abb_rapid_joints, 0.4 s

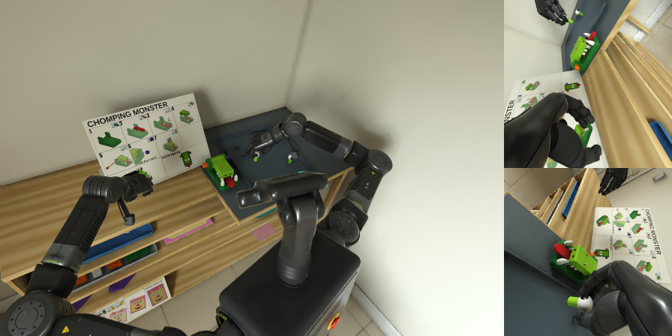R joints 114 82 -90 108 99 -59 -44, 508 -378 927, 36 -22 -91, 48 87 -3, 21, tips 15 27 124, 24 61 125, 6 63 125, -10 43 56, -22 42 51. L joints 99 38 -79 89 94 -54 -49, 618 82 904, 47 0 -88, -1 100 0, 34, tips 15 -22 124, 23 -71 125, 6 -72 125, -10 -40 66, -22 -39 59. Torso joints 169. Base. Camera -25 289 1663, 46 -56 -69, -69 -71 12
T_ROB_R: MoveAbsJ [113.8,82.3,-90.3,108.2,99.2,-59.3,-43.9], vmax, fine, tool0;
T_ROB_R: g_MoveTo 20.7;
T_ROB_R: Set_thumb [15.0,26.5,124.0];
T_ROB_R: Set_index [24.0,61.5,125.2];
T_ROB_R: Set_middle [6.5,62.9,125.3];
T_ROB_R: Set_ring [-10.2,43.2,56.0];
T_ROB_R: Set_little [-22.1,42.0,50.9];
T_ROB_L: MoveAbsJ [98.9,37.6,-79.3,89.2,93.9,-54.3,-49.0], vmax, fine, tool0;
T_ROB_L: g_MoveTo 34.0;
T_ROB_L: Set_thumb [15.1,-22.4,124.5];
T_ROB_L: Set_index [23.4,-71.1,125.5];
T_ROB_L: Set_middle [6.3,-71.6,125.5];
T_ROB_L: Set_ring [-10.2,-40.0,66.3];
T_ROB_L: Set_little [-21.8,-38.6,59.4];
Set_torso [168.6];
Set_base [0.0,0.0,0.0];

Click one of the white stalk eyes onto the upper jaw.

T_ROB_R: MoveAbsJ [111.5,64.5,-88.4,87.4,123.7,-70.6,-84.8], vmax, fine, tool0;
T_ROB_R: g_MoveTo 6.0;
T_ROB_R: Set_thumb [16.0,34.7,122.1];
T_ROB_R: Set_index [23.1,56.9,123.8];
T_ROB_R: Set_middle [6.3,60.0,124.3];
T_ROB_R: Set_ring [-10.3,43.5,55.7];
T_ROB_R: Set_little [-21.7,42.0,50.9];
T_ROB_L: MoveAbsJ [99.0,37.7,-79.1,89.2,94.3,-54.7,-49.5], vmax, fine, tool0;
T_ROB_L: g_MoveTo 34.6;
T_ROB_L: Set_thumb [14.5,-22.6,124.5];
T_ROB_L: Set_middle [6.3,-71.8,125.5];
T_ROB_L: Set_ring [-10.3,-40.0,66.4];
T_ROB_L: Set_little [-21.5,-38.6,59.4];
Set_torso [167.1];
Set_base [0.1,-0.1,0.0];
